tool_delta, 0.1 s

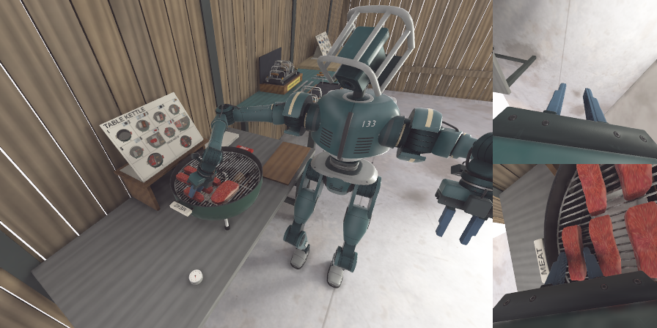R -260 640 655, -50 87 1, 52 29 80, 32. L 450 475 306, -16 95 -26, 84 -1 -53, 34. Base. Camera 856, -4 61 79, 100 7 0

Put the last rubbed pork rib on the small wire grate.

R499501501500501500510 L500500500
